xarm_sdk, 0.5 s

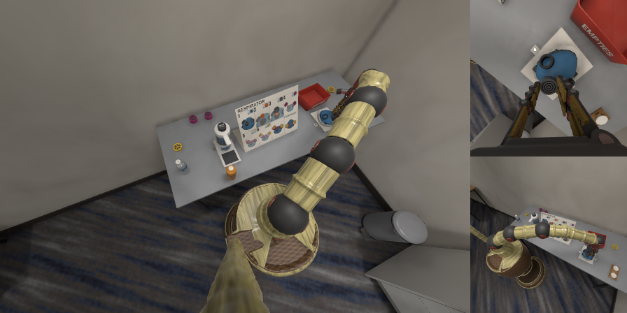R 529 -643 108, 0 0 -100, 84 -55 0, 38. Base. Camera 34 169 936, 40 -10 -91, -25 -97 0
arm.set_servo_cartesian([528.6, -643.3, 107.6, 179.8, 0.0, 56.7])
arm.set_gripper_position(245)
base.move(0.0, 0.0, 0.0)

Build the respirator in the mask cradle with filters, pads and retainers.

arm.set_servo_cartesian([530.3, -644.1, 104.4, 180.4, -0.1, 0.7])
arm.set_gripper_position(197)
base.move(0.2, 0.2, 0.0)
